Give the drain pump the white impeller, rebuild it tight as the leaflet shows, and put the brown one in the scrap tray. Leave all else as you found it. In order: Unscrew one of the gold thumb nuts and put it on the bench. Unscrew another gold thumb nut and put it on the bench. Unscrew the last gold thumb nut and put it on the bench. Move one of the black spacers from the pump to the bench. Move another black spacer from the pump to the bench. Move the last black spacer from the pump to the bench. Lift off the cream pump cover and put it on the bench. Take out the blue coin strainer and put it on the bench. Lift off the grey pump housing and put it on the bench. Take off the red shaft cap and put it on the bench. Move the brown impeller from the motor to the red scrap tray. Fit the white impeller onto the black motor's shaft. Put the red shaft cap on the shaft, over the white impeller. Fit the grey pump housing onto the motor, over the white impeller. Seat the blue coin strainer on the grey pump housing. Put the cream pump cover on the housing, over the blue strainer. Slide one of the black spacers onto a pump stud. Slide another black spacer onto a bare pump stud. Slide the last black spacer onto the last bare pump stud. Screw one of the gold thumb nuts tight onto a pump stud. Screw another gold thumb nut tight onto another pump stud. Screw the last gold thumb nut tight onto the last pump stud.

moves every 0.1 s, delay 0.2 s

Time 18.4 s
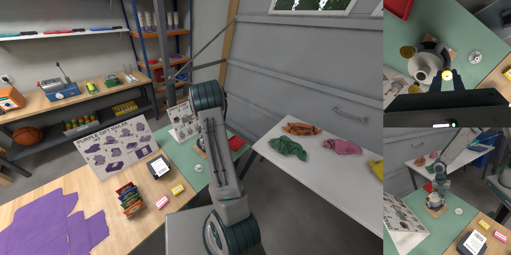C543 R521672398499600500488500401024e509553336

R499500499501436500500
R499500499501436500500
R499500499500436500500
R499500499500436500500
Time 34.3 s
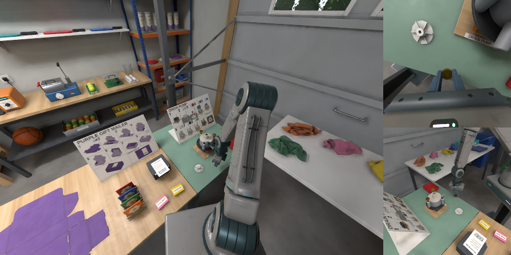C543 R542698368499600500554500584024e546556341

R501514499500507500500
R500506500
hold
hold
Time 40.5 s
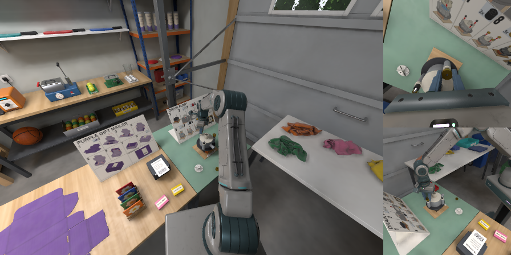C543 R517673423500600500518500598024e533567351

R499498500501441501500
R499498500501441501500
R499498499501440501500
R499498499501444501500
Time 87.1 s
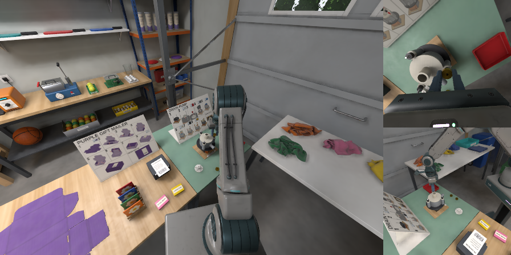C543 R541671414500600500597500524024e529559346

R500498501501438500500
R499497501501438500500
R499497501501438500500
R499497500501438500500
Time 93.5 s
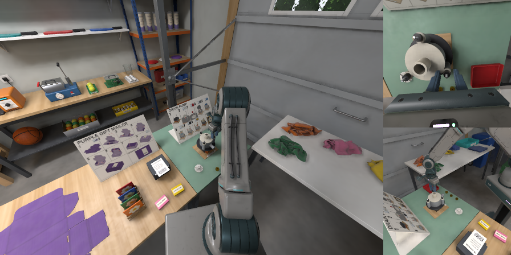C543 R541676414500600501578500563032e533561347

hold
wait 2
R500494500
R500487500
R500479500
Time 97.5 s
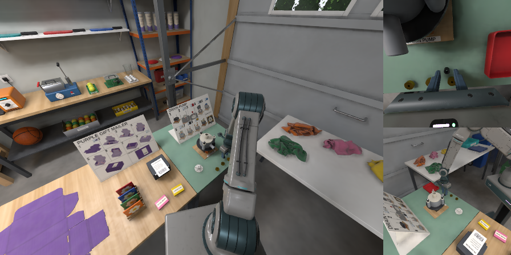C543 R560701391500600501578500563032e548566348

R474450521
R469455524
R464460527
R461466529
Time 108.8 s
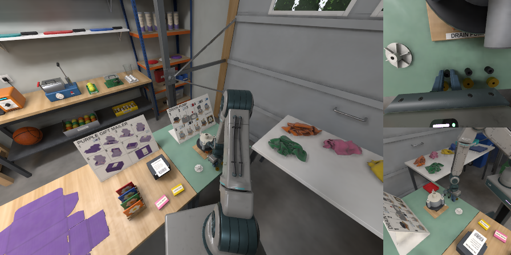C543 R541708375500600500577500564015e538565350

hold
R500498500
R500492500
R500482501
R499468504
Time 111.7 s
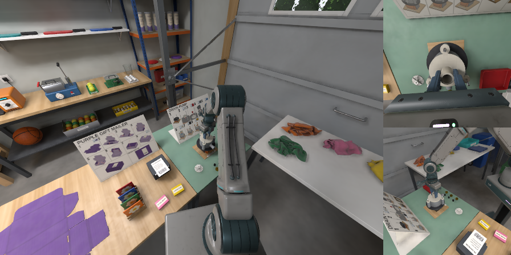C543 R526674412500600500577499564029e528559345

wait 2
R500493500
R500485500
R500475500
R501469501
R505462505
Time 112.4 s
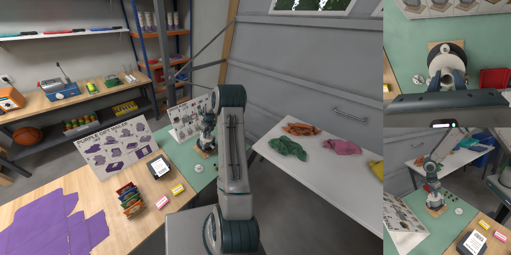C543 R526672412500600500577500564029e528558344

R511459511
R521464522
R530476531
R535496537
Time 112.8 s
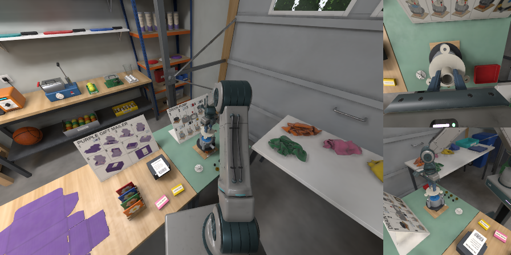C543 R528657414500600500577499564029e529553340

R536513537
R532530532
R527540527
R520548521
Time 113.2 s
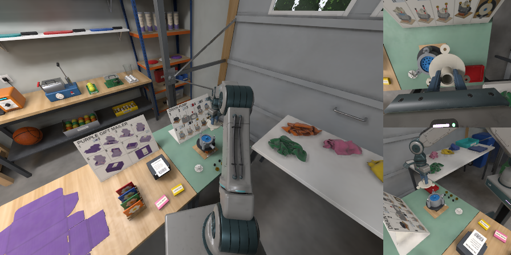C543 R541654428500600500577500564029e535561347

R516552517
R511555512
R508556509
R506556506
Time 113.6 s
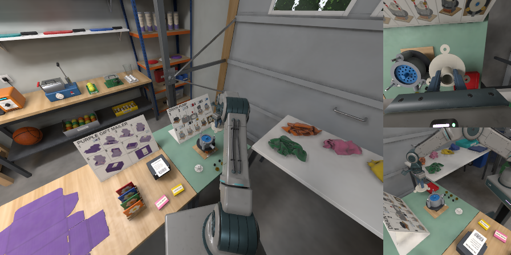C543 R550672437500600500577500564029e541578357

R504554504500501500500
R502546502
R501535501
R500523500
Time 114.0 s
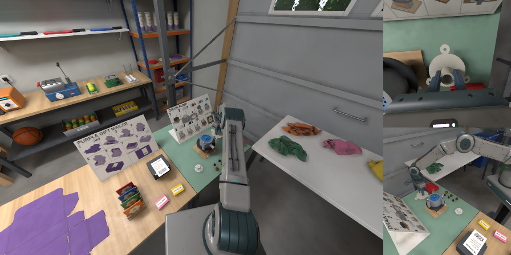C543 R553694440500600499577500564029e543595363

R500514499
R500507500
R500504499
hold
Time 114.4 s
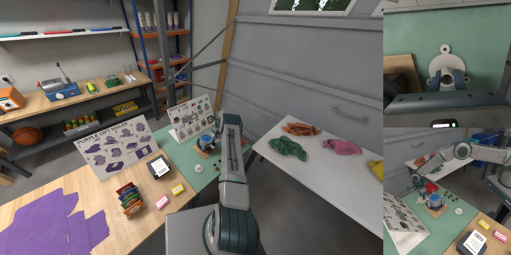C543 R553705440501600500578500563029e543603365

hold
R500500500
hold
hold
hold
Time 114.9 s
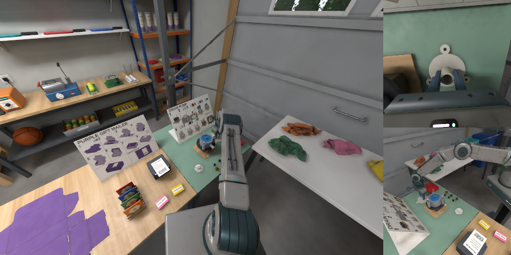C543 R554705441501600500578500563029e543603365

R500500500500500500519
hold
R500500500
hold
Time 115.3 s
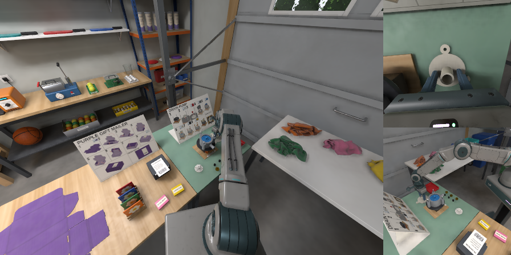C543 R554705440501600500577500563048e543602365

hold
R500498500
R500495499
R500487499
R500478499
R498466498
R495456495
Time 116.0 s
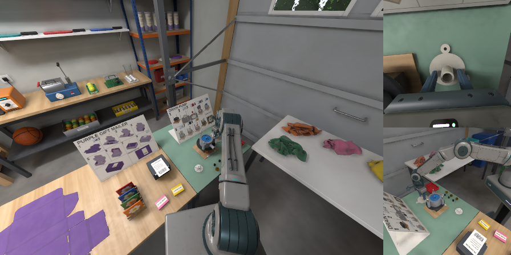C543 R554703440501600500577500563048e543601365

R489450489
R483450483500500500482
R476453476
R471457471
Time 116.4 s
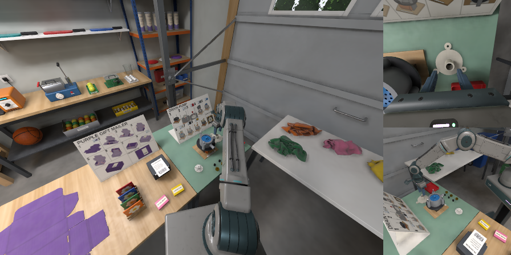C543 R552686438501600500578499563048e542587361

R468463467
R466469464
R465479463
R465489464
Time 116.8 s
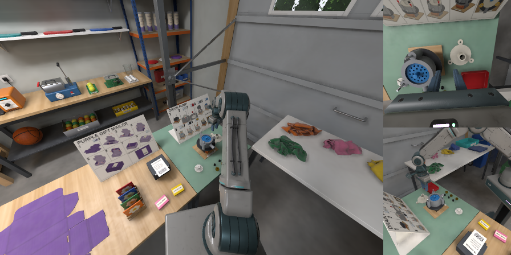C543 R541669427501600501578499563030e536566351

R474504474
R486517486
R496527495
R499531499
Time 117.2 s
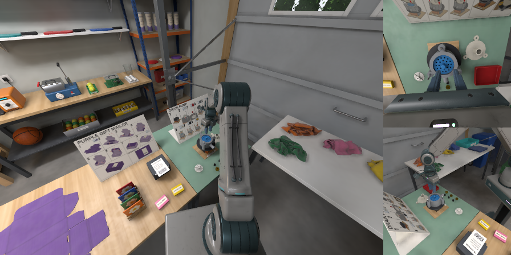C543 R528664414501600501578499563030e529555342

R500528500
R500523500
R500513500
R500505500
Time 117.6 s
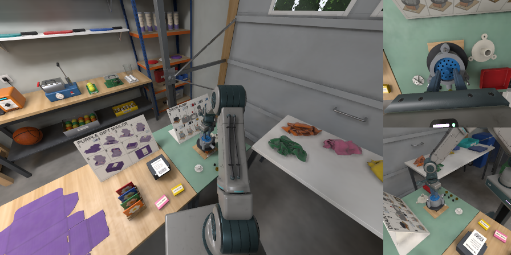C543 R526675412500600500578500563030e529559346

hold
R500500500500500500470
hold
hold
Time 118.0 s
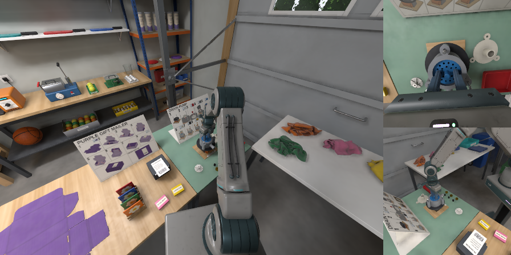C543 R526679412500600500578499563030e529561347

hold
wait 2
R500497500
R500493500
R500488500
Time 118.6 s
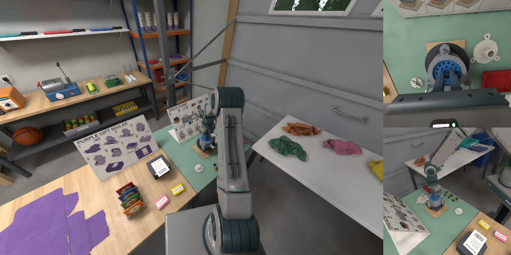C543 R526679412500600500578500563012e528561347

R500482499
R496470495
R491462489
R480466478
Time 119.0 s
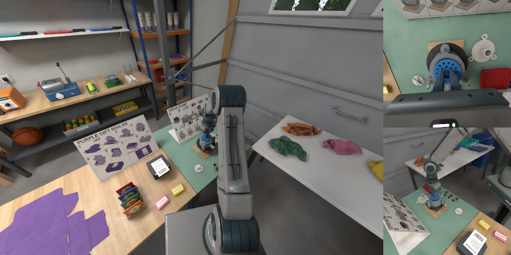C543 R526673412500600500578499563012e529559345

R470479468
R463496462
R463509461
R465520462499500500500
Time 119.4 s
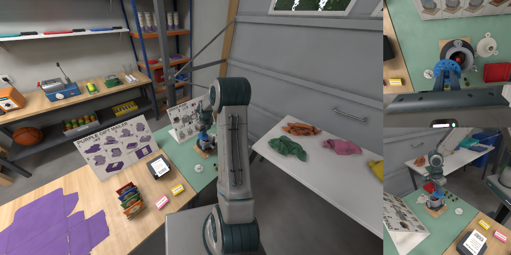C543 R517662402500600501578499563012e525549336

R467527464
R469533466
R472538469
R476543473
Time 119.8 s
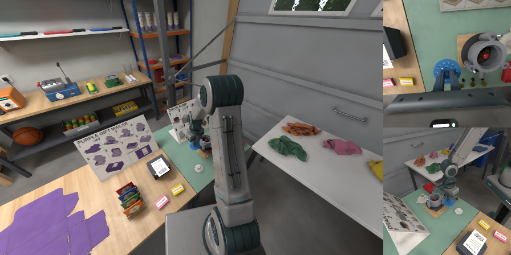C543 R503670387501600500578500563012e518546331

R479547477
R484550482
R488550486
R493544492
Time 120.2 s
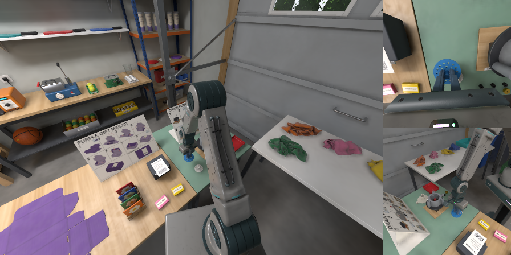C543 R493688377501600500578500563012e509552336

R497534496
R499522499
R500514499
R500507500
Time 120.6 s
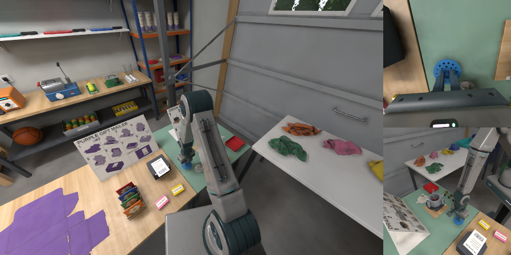C543 R491705374501600500578500563012e503563344

hold
hold
R500500500
hold
hold
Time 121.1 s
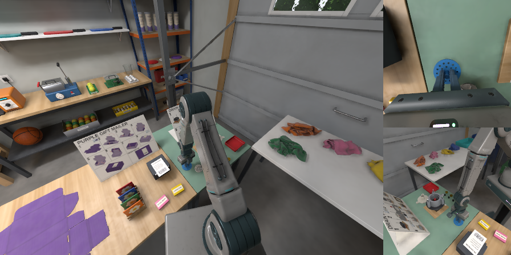C543 R491707374500600500578500563012e502566346

hold
R500500500500500500518
hold
hold
hold
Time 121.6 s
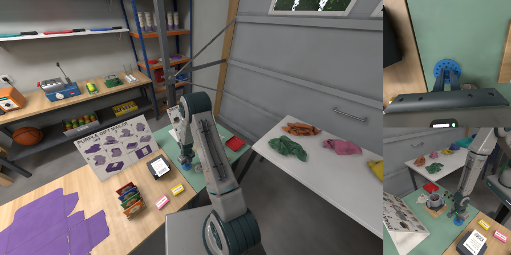C543 R491706374501600500578500563015e502566346

hold
R500498500
R500495500
R500488500
R501479500
R502465502
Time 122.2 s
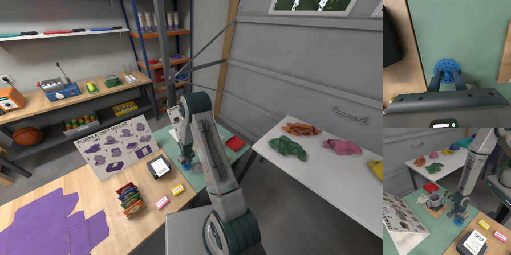C543 R491706374501600500578500563030e502565345

R504455504
R507448508
R511448512
R516449518
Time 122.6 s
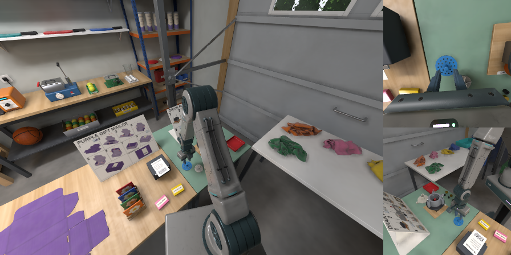C543 R491693374500600500578500563030e505556339

R521454523499500500540
R526460528499500500540
R530466532500500500540
R533473536500500500540
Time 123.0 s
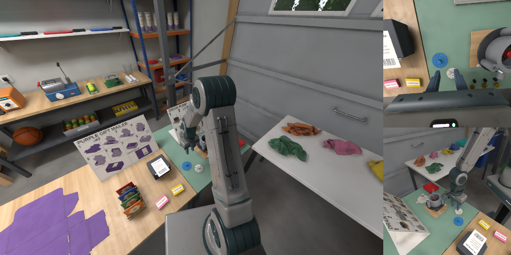C543 R498673381500600500578500563049e514545329

R536481538
R538490541
R538498541
R536507539
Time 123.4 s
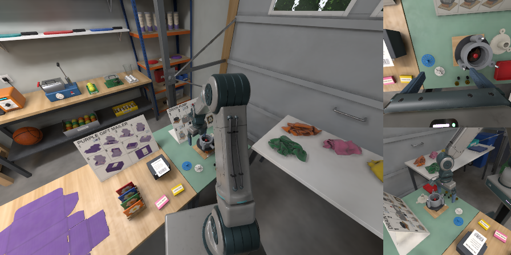C543 R510661395500600500577500563110e522545330

R529515531
R518523519
R507527508
R501530501
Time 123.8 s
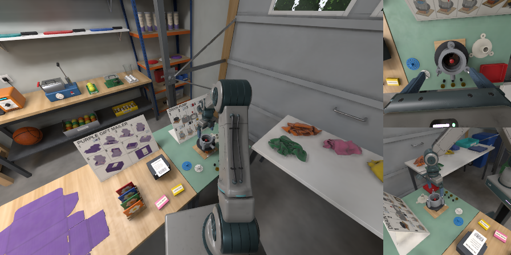C543 R525663410500600499578500563110e528553340

R500530500
R500530500
R500528500
R499524499
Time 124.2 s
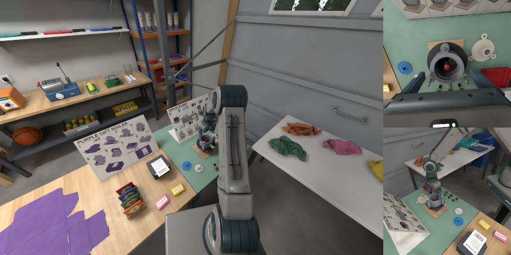C543 R527674412500600499578500563110e529559346

R500517499
R500509499
hold
hold
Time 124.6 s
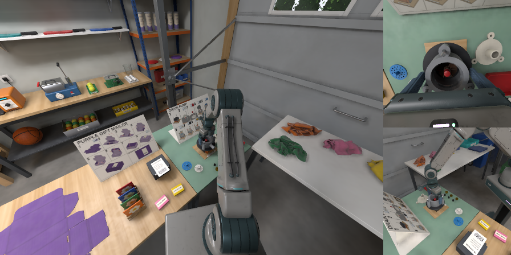C543 R527684412500600499578500563110e529564350

R500499500500500500460
R500499500500500500460
R500500500500500500490
R500500500500500500490
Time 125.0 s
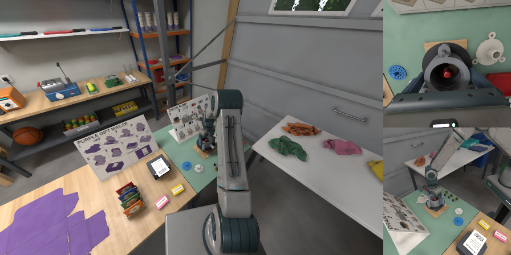C543 R527685412500600499578500563095e529565350

R500500500500500500490
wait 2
R500493500
R500485500
R500475500
R500470500
R500467501
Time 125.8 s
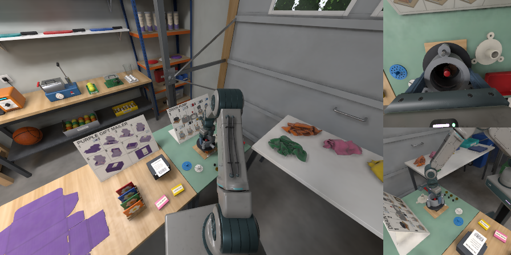C543 R527682412500600499578500563096e529563349

R500467501
R500467500
R498467500
R489467498
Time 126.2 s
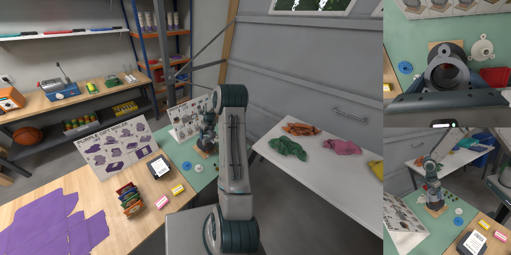C543 R527670412500600499578500563096e529557344

R478469495
R464476491
R455485489
R450499488
